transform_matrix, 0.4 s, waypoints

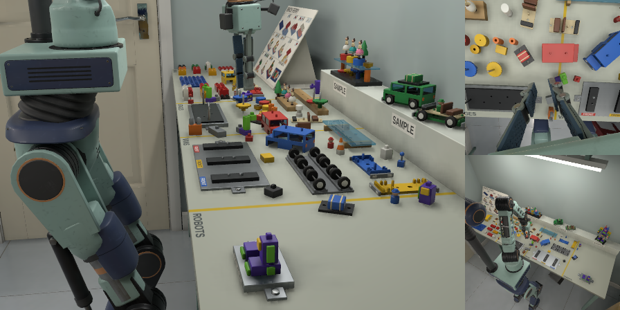R 385 130 124, 5 0 -100, 29 -96 1, 28. Base. Camera 183 -1118 349, 13 94 -32, 99 -14 -1
matrix: 0.955 0.294 0.047 0.385 0.294 -0.956 0.002 0.130 0.045 0.012 -0.999 0.124; gripper: 0.028
base: 0.000 0.000 0.000

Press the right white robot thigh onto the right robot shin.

matrix: 1.000 -0.011 0.025 0.404 -0.011 -1.000 0.000 0.281 0.025 -0.001 -1.000 0.123
